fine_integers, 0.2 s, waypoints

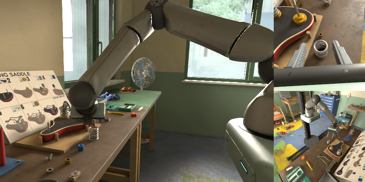R 605 -121 95, 29 -76 -58, -93 -36 0, 54. Base. Camera 269 483 313, 25 -96 -15, -97 -26 3
60471,-12100,9461,19801,-13628,10286,5417,0,0,0

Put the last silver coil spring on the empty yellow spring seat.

60851,-13273,8480,19806,-13625,10277,5417,1,0,0
